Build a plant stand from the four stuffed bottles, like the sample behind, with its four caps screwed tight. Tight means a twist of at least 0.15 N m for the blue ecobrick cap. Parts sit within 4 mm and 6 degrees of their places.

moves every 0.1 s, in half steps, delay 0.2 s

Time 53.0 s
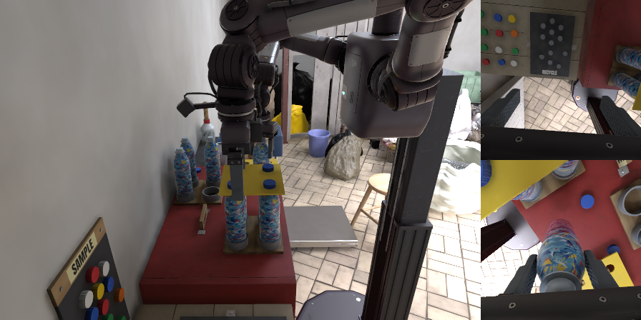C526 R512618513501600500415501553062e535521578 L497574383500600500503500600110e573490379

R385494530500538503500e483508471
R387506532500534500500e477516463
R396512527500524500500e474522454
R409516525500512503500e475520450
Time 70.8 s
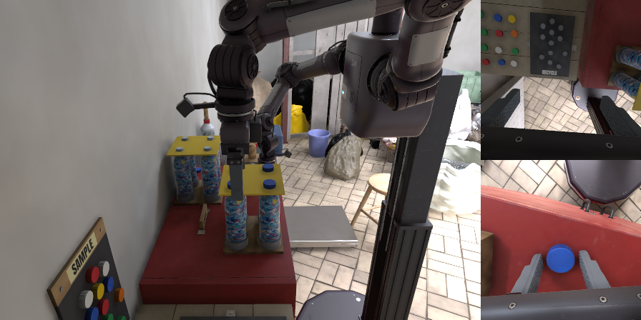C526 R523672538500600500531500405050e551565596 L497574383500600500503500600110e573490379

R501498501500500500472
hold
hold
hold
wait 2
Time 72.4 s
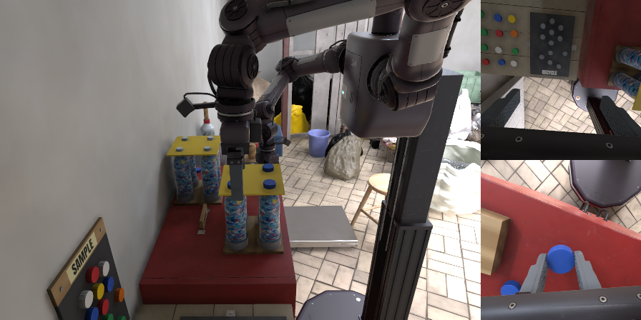C526 R520654537499600500550500414036e549555598 L497574383500600500503500600110e573490379

R434402483501438499500e456402462 Le490500505
R427408482500438500500e463398455
R418412479500438500500e467410448
R413418482500438500500e471420440
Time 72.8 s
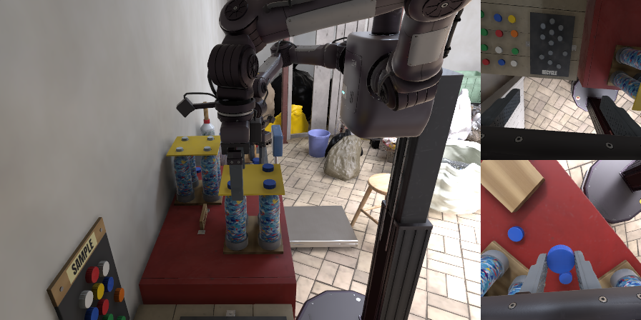C526 R505629532500600500587500451036e541534591 L497574383500600500503500600110e573490379

R410424483500438500500e472438436
R406430481500440500500e470454429
R413442482500450500500
R419450485499462501500
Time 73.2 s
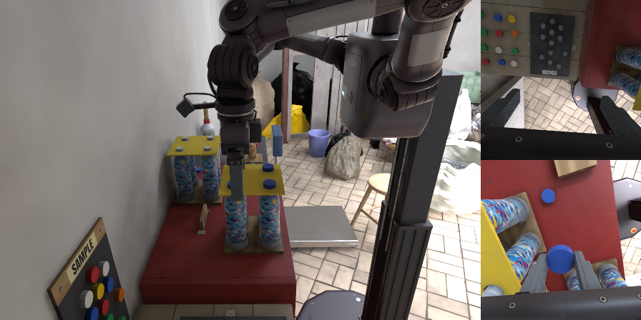C526 R488614528500600500600500490036e535519578 L497574383500600500503500600110e573490379

R430460487499478501500
R443470491501492501500
R460482493
R473492497
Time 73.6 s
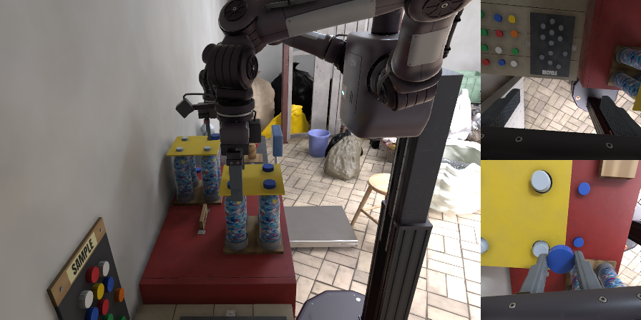C526 R470604525500600500599500514036e530516564 L497574383500600500503500600110e573490379

R487498502
hold
hold
hold
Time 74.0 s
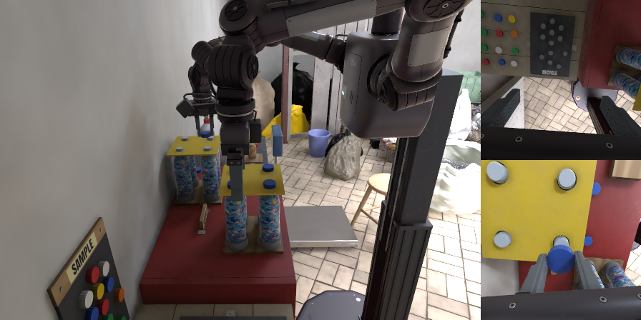C526 R464603524500600501599500514036e529516559 L497574383500600501503499600110e573490379

R504498501
hold
hold
hold
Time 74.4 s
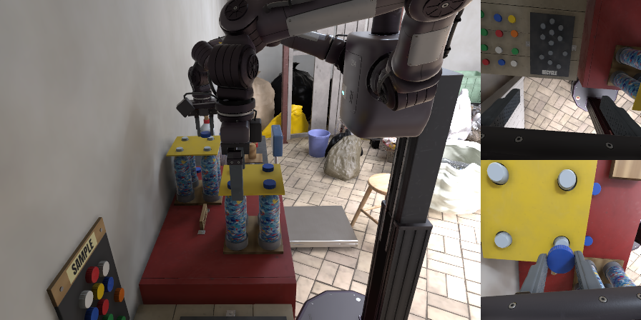C526 R464603524500600500599500514036e529516559 L497574383500600500503500600110e573490379

hold
R507514504
R509528502
R506538503
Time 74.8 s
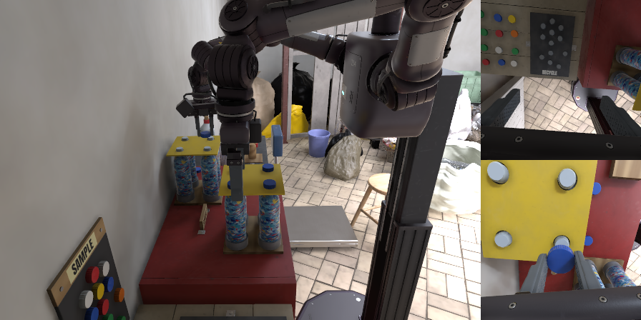C526 R465605524500600501599500514036e529517560 L497574383500600501503499600110e573490379

R503540503
R503536503
R504528501
R504520501
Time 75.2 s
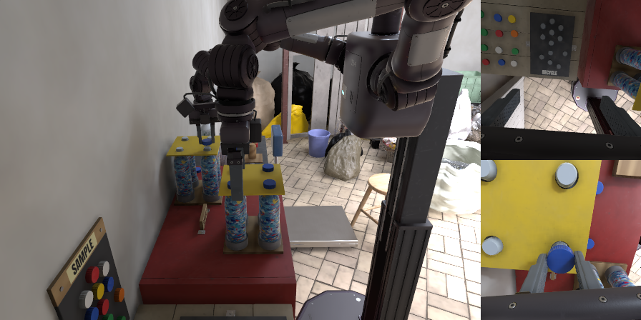C526 R465613524500600500599500514036e528521560 L497574383500600500503500600110e573490379

R503516503500504500500
R503512503500522500500
R504510504500548500500
R503512503500576500500
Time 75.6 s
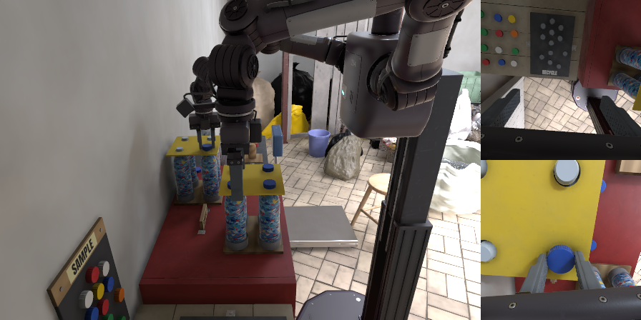C526 R465615523500600500600500507036e527523560 L497574383500600501503500600110e573490379

R502512504499598499500e496520496
R502512504499610499500e495516493
R503512503500612500500e497512494
R503512503500610500500e497508494
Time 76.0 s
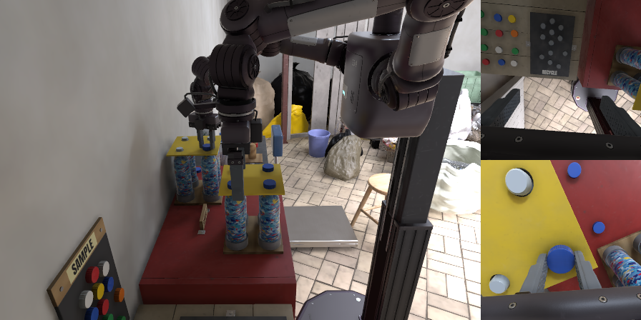C526 R465615524500600500575500434036e527526560 L497574383500600500503500600110e573490379

R504512504500610500500e497508494
R504512504500610500500e497508494
R504512504500612500500e497512497
R504512504500612500500e497512497
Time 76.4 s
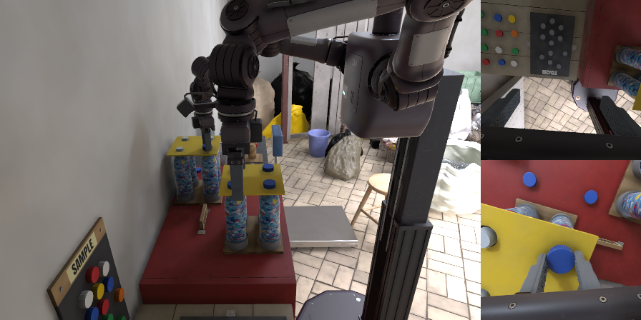C526 R465615524500600500513500401036e527526560 L497574383500600501503499600110e573490379

R504512504500612500500e498506496
R504512504500610500500e499510499
R504512504500610500500e499510499
R504512504500612500500e499508499
